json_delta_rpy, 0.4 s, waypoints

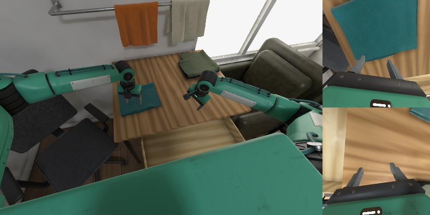R 510 -310 855, 19 1 -98, 88 44 18, 81. L 586 25 880, 0 0 -100, -40 -92 0, 67. Base. Head -14 54. Camera 126 -20 1434, 56 -14 -82, -25 -97 0

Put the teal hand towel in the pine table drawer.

{"right": {"position": {"x": 61.6, "y": 68.0, "z": 1.7}, "rotation": {"roll": -1.1, "pitch": 2.3, "yaw": 14.4}}, "left": {"position": {"x": 0.2, "y": -8.4, "z": -3.5}, "rotation": {"roll": -0.1, "pitch": -0.4, "yaw": 5.6}, "grip": 0.65}, "base": {"forward": -0.2, "left": 0.0, "turn_left": 0.0}}
